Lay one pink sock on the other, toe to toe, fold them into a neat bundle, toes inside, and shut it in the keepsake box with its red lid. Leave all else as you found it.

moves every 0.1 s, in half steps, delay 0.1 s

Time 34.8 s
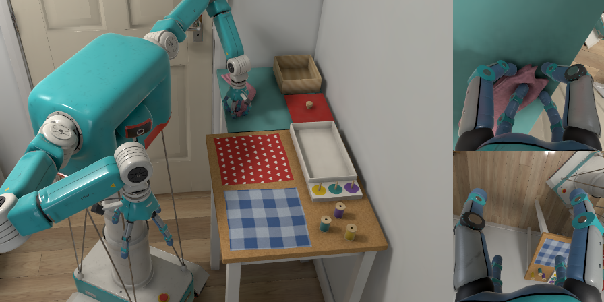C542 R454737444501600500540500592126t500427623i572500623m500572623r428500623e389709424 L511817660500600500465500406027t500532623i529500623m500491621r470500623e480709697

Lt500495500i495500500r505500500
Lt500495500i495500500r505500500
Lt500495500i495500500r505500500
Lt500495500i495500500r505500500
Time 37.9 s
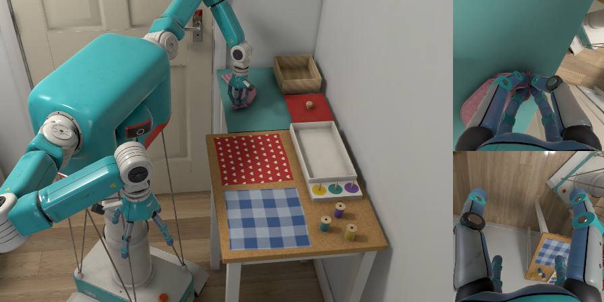C542 R454737444501600500540500592126t500427623i572500623m500572623r428500623e389709424 L512809669495598481473480406002t500508624i509500624m500493621r490500624e474700697

L512484545469488509500
L512488545469488511500
L510496547469490513500
L510502551469490511500
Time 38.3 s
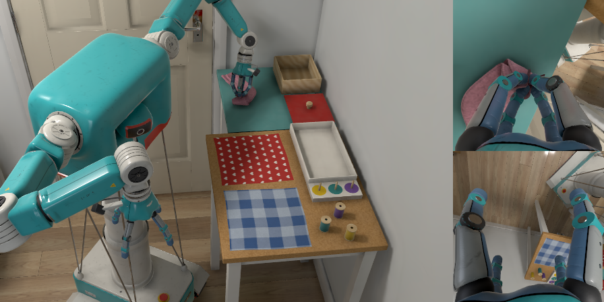C542 R454737444501600500540500592126t500427623i572500623m500572623r428500623e389709424 L515807679490590458483457411002t500509624i509500624m500493621r490500624e475702698

L510508551469490511500
L510510547473492510500
L507514538479494508500
L506514528484496505500
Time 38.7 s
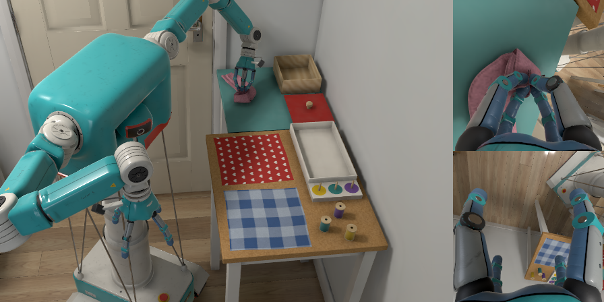C542 R454737444501600500540500592126t500427623i572500623m500572623r428500623e389709424 L517809687487580441491440420002t500508624i509500624m500493621r490500624e479710698

L501508514
L500502504
hold
hold
Li462500466m500531473r538500466
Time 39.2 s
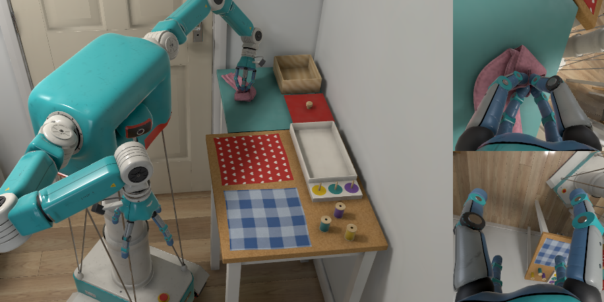C542 R454737444501600500540500592126t500427623i572500623m500572623r428500623e389709424 L518810690486577437493436423002t500508624i509500624m500493621r490500624e481717698

Lt500483486i473500478m500520483r527500478
L498498502t500504496i499500494m500497498r502500494
Lt500518499i519500499m500478502r482500499
Lt500523500i522500499m500475503r478500500
Lt500522501i523500501m500474503r477500501
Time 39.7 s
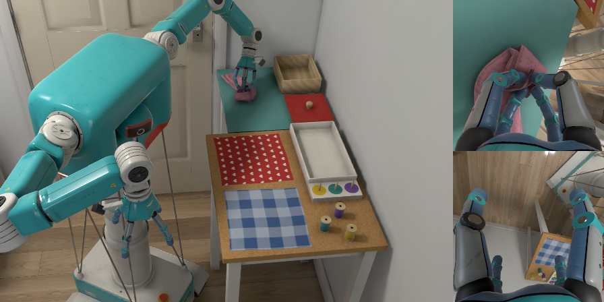C542 R454737444501600500540500592126t500427623i572500623m500572623r428500623e389709424 L518810690486577437493436423019t500518622i516500622m500485621r484500622e481717698

Lt500510501i511500501m500488502r489500501
Lt500502501i503500501m500497501r497500501
Lm500501500r501500500
Lt500498500
